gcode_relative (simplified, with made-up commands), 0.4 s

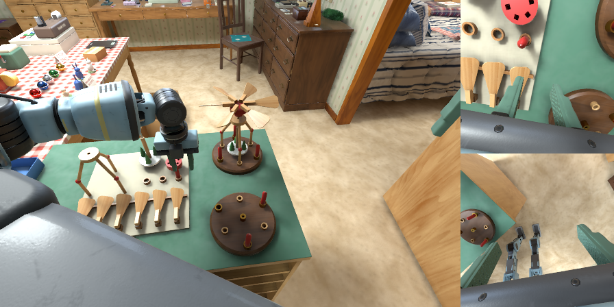R 490 -235 407, 0 0 -100, 0 -100 0, 110. L 465 325 125, -1 -1 -100, 47 -88 0, 40. Base. Camera 124 31 616, 65 26 -71, 38 -93 0

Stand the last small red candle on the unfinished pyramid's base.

T2 G91 G1 X19.8 Y44.4 Z-17.9 A-0.2 B0.1 C1.9 S39.7
